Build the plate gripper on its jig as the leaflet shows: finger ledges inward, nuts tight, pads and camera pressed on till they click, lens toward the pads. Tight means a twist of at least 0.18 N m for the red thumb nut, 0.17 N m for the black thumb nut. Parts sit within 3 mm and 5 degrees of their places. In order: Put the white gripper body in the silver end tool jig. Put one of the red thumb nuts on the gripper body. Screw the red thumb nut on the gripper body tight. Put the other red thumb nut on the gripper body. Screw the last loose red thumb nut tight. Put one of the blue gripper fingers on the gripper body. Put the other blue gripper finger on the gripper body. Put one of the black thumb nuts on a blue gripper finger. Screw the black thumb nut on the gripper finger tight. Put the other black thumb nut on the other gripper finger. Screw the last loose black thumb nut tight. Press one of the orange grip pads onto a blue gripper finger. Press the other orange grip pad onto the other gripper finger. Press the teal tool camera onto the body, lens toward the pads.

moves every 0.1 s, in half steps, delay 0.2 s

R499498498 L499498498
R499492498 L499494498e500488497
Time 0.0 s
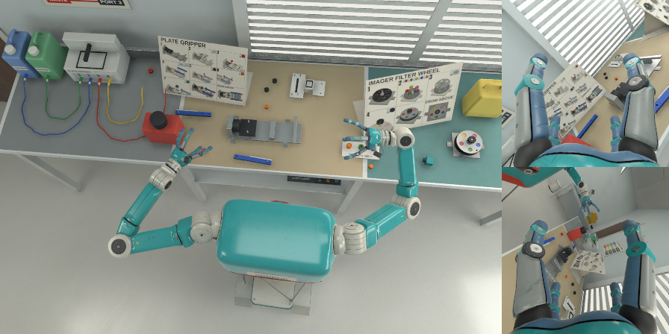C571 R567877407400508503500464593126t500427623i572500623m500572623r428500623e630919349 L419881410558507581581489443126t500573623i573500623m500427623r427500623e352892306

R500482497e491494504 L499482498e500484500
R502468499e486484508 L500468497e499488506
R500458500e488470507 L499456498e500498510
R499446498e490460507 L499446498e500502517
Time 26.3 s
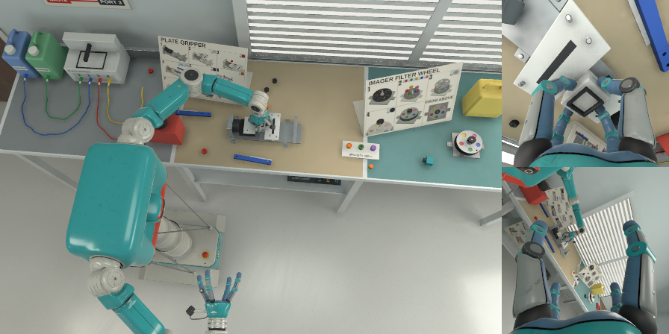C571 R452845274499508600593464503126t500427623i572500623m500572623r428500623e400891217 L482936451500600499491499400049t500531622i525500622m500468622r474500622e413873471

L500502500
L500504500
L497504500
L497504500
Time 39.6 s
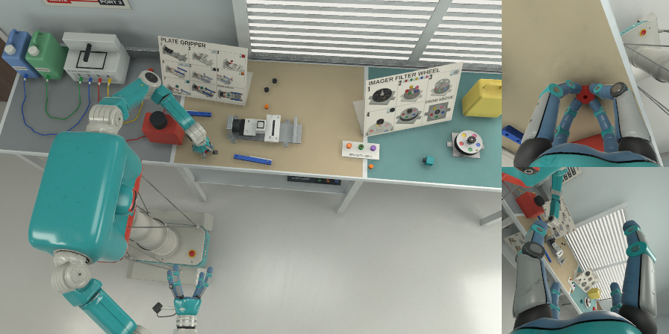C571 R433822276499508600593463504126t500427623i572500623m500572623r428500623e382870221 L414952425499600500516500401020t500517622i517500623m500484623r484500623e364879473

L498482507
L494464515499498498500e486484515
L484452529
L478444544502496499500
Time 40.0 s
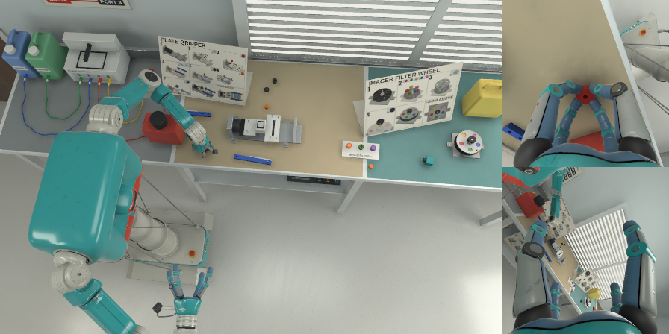C571 R433822276499508600593464504126t500427623i572500623m500572623r428500623e382870221 L414949426500600500516500401020t500517622i517500623m500484623r484500623e363878475

L477428560500490497500
L479414568499484496500
L486406568497472492500
L497400565494458489500
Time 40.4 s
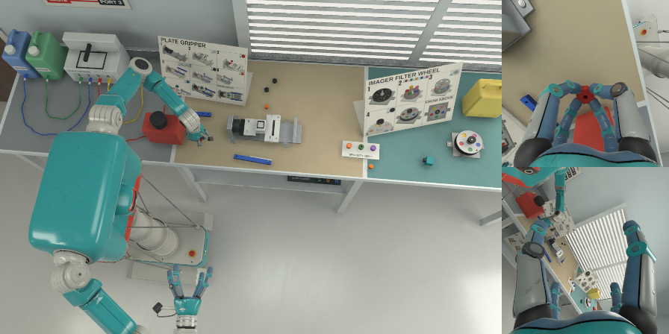C571 R433822276499508600593464504126t500427623i572500623m500572623r428500623e382870221 L409934439502600500524500403020t500517622i517500623m500484623r484500623e355862484

L514396555491442484500
L531396544486426481500e460428513
L547404529480414480500
L558418517476406481500
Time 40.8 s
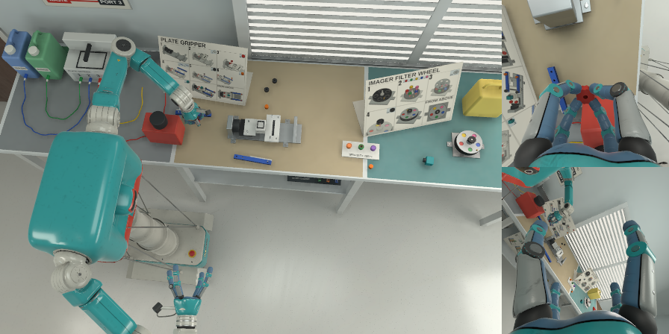C571 R433822276499508600593463504126t500427623i572500623m500572623r428500623e382870221 L412912451514599497561489422020t500517622i517500623m500484623r484500623e346841490

L565430503472404483500
L571440494468406484500
L573450487465406487500
L572458483462406489500
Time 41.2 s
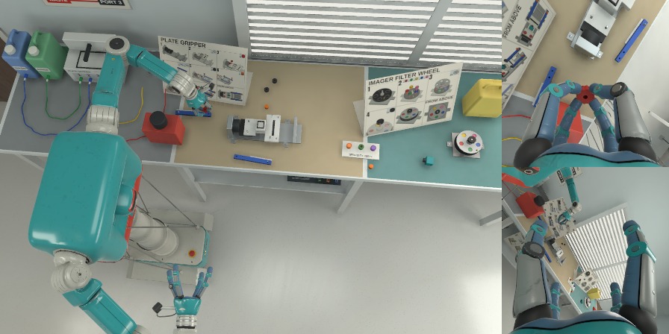C571 R433822276499508600593463504126t500427623i572500623m500572623r428500623e382870221 L427897452530595493593469483020t500517622i517500623m500484623r484500623e347845490

L571466481458408491500
L571474481455408494500
L568484484454408499500
L563496490454408505500
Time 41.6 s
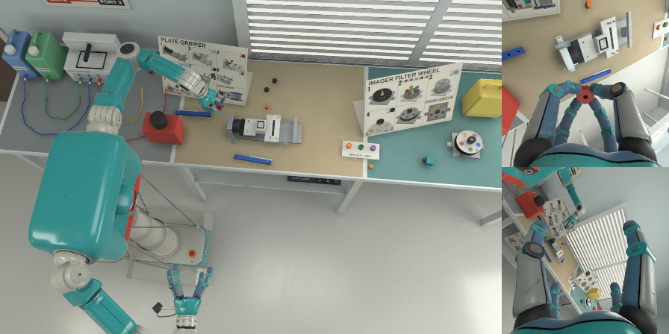C571 R433822276499508600593463504126t500427623i572500623m500572623r428500623e382870220 L443890448542590490578470555020t500517622i517500623m500484623r484500623e358853487

L557512502458410514500
L548526514461410522500
L538544524468410527500
L532562533474410535500
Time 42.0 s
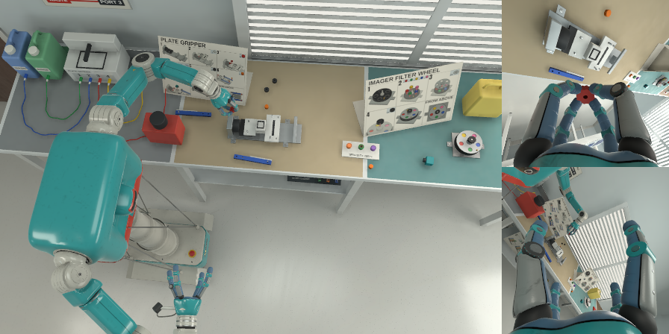C571 R433822276499508600593464504126t500427623i572500623m500572623r428500623e382870220 L456892449540591491525499597020t500517622i517500622m500484623r484500623e371862481

L527580540482412539500
L523596540490416540500
L520602533497434535500
L520600523502450529500e552528443
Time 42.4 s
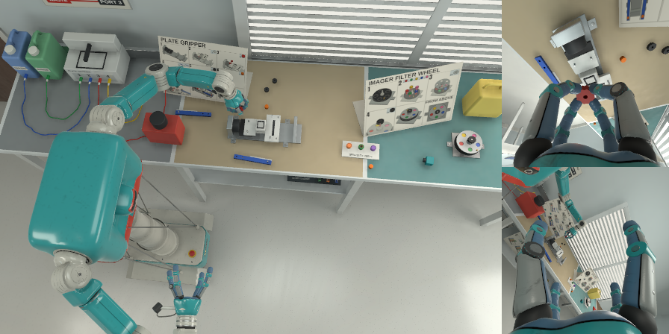C571 R433822276499508600593464504126t500427623i572500623m500572623r428500623e382870220 L462910457516599496458510590020t500517622i517500623m500484623r484500623e383868472

L518590511503468520500
L517578500503482510500
L515558496502492503500
L509540496
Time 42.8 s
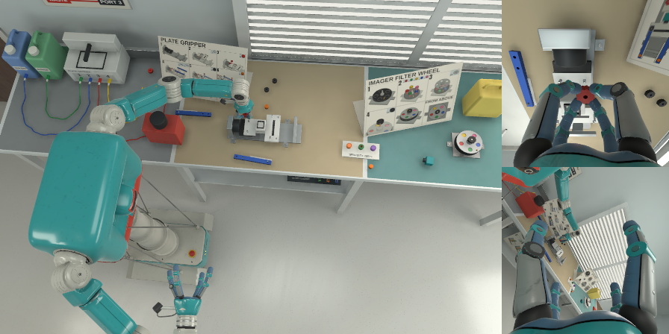C571 R433822276499508600593464504126t500427623i572500623m500572623r428500623e382870220 L466931459501600499435501576020t500517622i517500623m500484623r484500623e393873461

L505518496
L499506498500500500500
L498498501
hold
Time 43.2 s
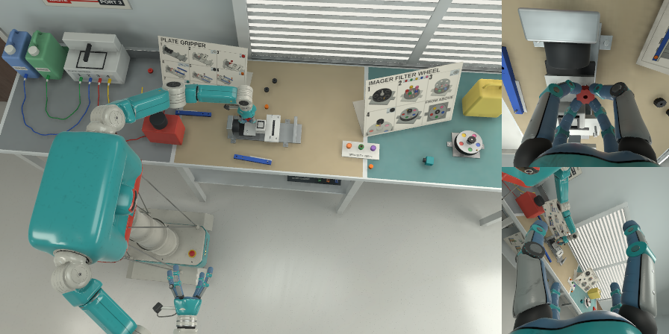C571 R433822276499508600593464504126t500427623i572500623m500572623r428500623e382870221 L467937459500600500434500575020t500517622i517500623m500484623r484500623e395874458

hold
Li478500487m500522486
L498500501
L500504503
L500504500
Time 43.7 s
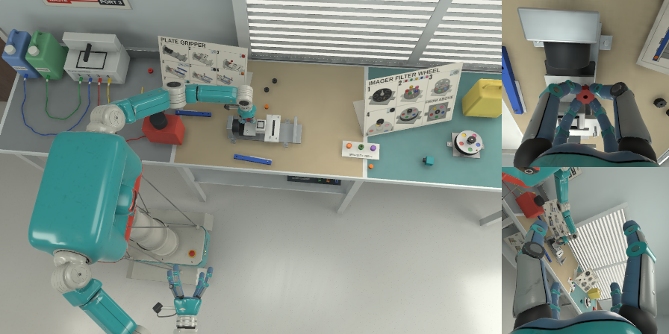C571 R433822276499508600593464504126t500427623i572500623m500572623r428500623e382870221 L467937459500600500434500575020t500517622i517500623m500484622r484500623e395874458

L500502500
L500502500
L498502501
L497504500
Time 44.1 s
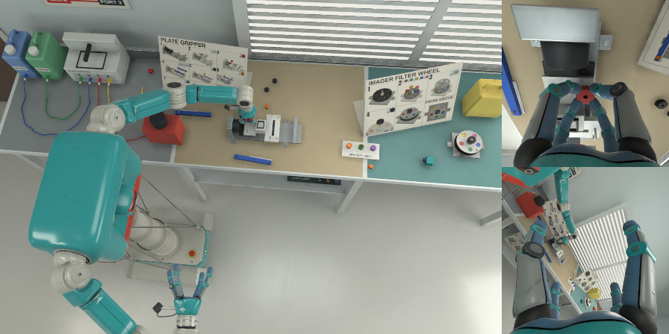C571 R433822276499508600593464504126t500427623i572500623m500572623r428500623e382870221 L468938459500600500434500575020t500517622i517500623m500484622r484500623e396875457

L497508500
L498510501
L500506500
L498502501
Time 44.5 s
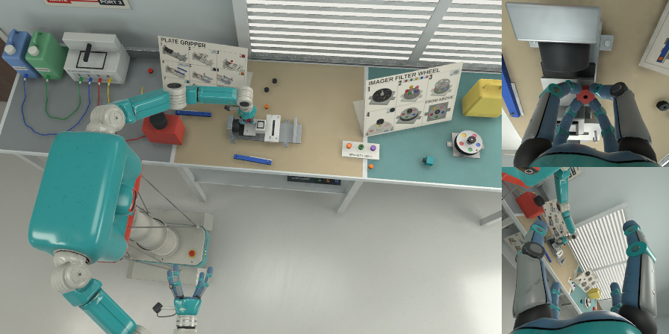C571 R433822276499508600593464504126t500427623i572500623m500572623r428500623e382870221 L467940459500600500434500575020t500517622i517500622m500484622r484500623e396875457

L498500501
hold
hold
L498498501500532497500
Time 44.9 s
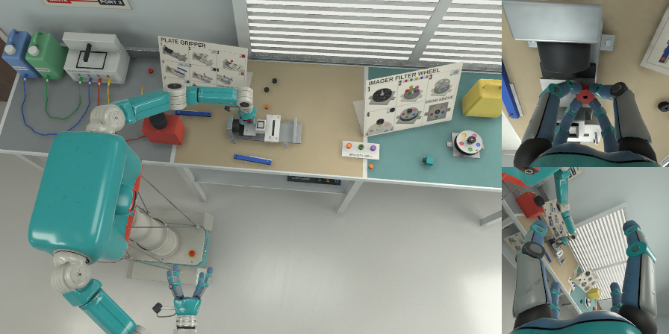C571 R433822276499508600593463504126t500427623i572500623m500572623r428500623e382870221 L467940459500600500434500575020t500517622i517500623m500484622r484500623e396875456

L499498498501568494500
L499498498502592493500
L499498498502604493500
L499498498504610492500
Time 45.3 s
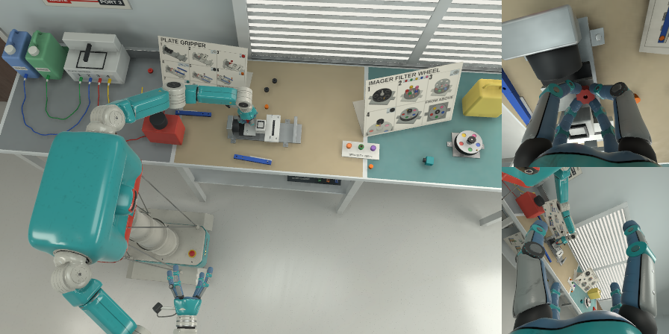C571 R433822276499508600593463504126t500427623i572500623m500572623r428500623e382870221 L467940459503600500471501596020t500517622i517500622m500484622r484500623e395874459

L500498500505612494500
L500498500506612495500e494494509
L500498500508612497500
L500496500509612498500
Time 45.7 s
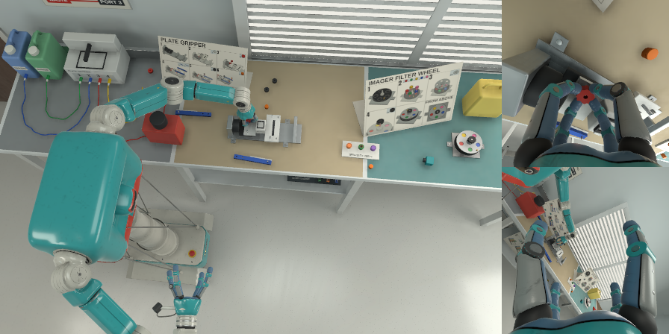C571 R433822276499508600593463504126t500427623i572500623m500572623r428500623e382870221 L467940459507600499551497586020t500517622i517500622m500484622r484500623e393872462

L500496500509612498500
L500498500506612498500
L500496500506612498500i478501488m500521488r524501485
L500496500509612498500
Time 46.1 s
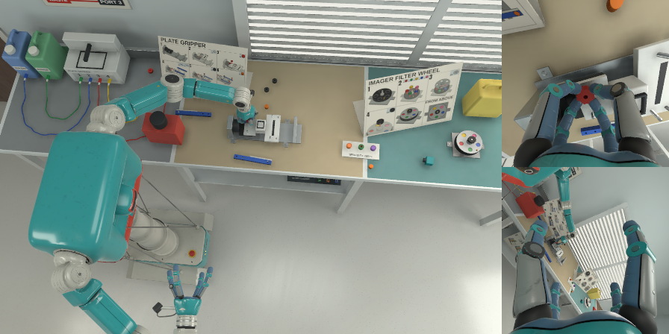C571 R433822276499508600593463504126t500427623i572500623m500572623r428500623e382870221 L467940459506600499598494520020t500517622i517500622m500484622r484500623e394869464

L500498500509612498500
L500496500509612498500i478501488r523501486
L500496500509612498500i477501487r523501486e501496502
L500498500507612500500i477501487r523501486
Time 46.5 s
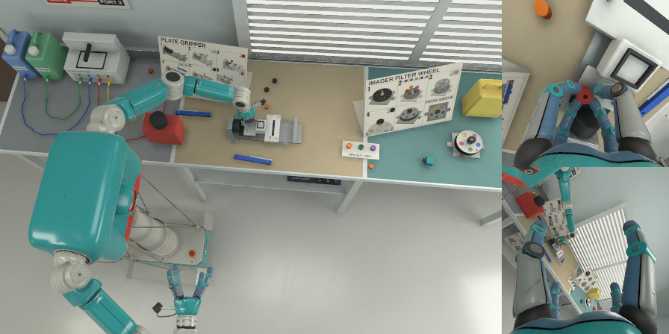C571 R433822276499508600593463504126t500427623i572500623m500572623r428500623e382870221 L467940459506600499580495441020t500517622i517500623m500484622r484500622e394866465

L500498500507612500500i477501487r523501486
L502496499508614497500i477501487r523501486
L502496499508612497500i477501487r523501486
L502496499507612500500i477501487r523501486
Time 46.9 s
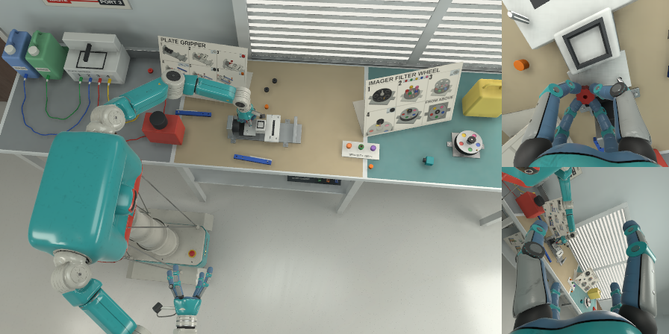C571 R433822276499508600593463504126t500427623i572500623m500572623r428500623e382870221 L467940459506600500510499400020t500517622i517500623m500484622r484500622e395865465

L502496499507612500500i477501487r523501486
L502498499509612498500i477501487r523501486
L502496499509612498500i477501487r523501486
L502496499506598498500i477501487r523501486
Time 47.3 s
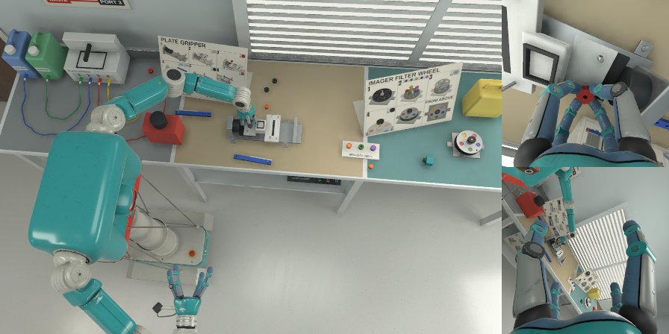C571 R433822276499508600593464504126t500427623i572500623m500572623r428500623e382870221 L467941459506600500433504426020t500517622i517500623m500484622r484500622e396862466

L502498499506582498500i477501487m500522487r523501486
L502496499504548499500i477501487r523501486
Li477501487r523501486
Li477501487r523501486
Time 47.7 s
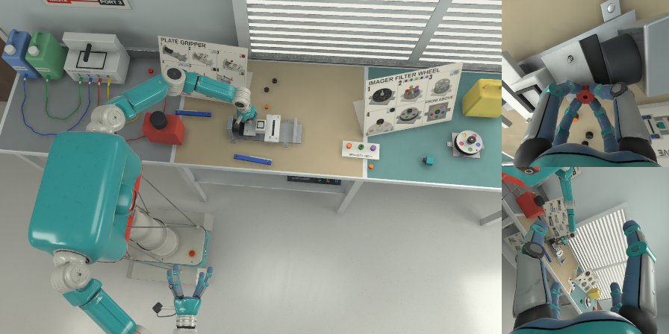C571 R433822276499508600593463504126t500427623i572500623m500572623r428500623e382870221 L467941459506600500403506475020t500517622i517500623m500484622r484500623e396861466

Li477501487r523501486
Lt500489494i482501491m500517491r518501490
L502492499499494498500t500496498i494500497m500506497r507500497
L499486498499486498500t500501500i501500500m500499500r499500500e494504505
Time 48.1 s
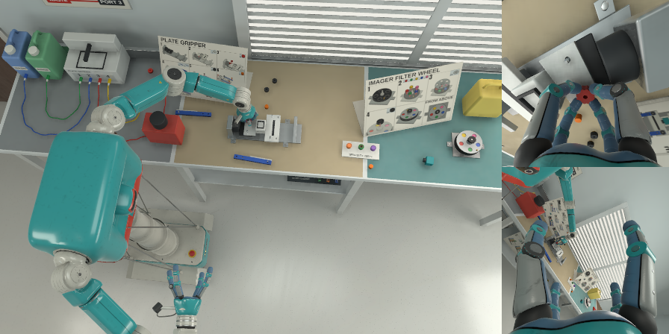C571 R433822276499508600593463504126t500427623i572500623m500572623r428500623e382870221 L467941459506600500403506476020t500517622i517500623m500484622r484500623e396861466

L499482498497468500500t500502500i502500500m500498500r498500500
L499482498496446498500t500502500i502500500m500498500r498500500
L499486498494420499500
L496494501493398500500i503500500m500497500r498500500
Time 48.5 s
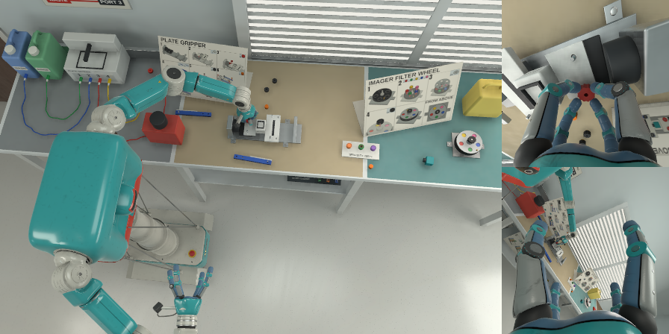C571 R433822276499508600593464504126t500427623i572500623m500572623r428500623e382870221 L468938459507600500411506455024t500520622i519500623m500482623r481500623e395861467

L498498501491388502500t500501500m500497500r498500500
L498498501491384502500t500501501i502500500r498500500
L497498500491384502500t500501501
L498498501493384500500i501500500r499500500
